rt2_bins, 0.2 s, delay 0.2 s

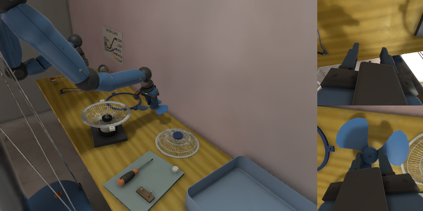R 664 -97 123, 35 11 -93, 30 -95 0, 39. L 385 238 217, 8 0 -100, -37 -93 -3, 55. Base. Camera 43 -947 718, 53 68 -50, 80 -59 5

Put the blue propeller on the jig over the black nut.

0 95 131 150 128 127 142 162 128 128 128 128 128 128 106 128 128 128
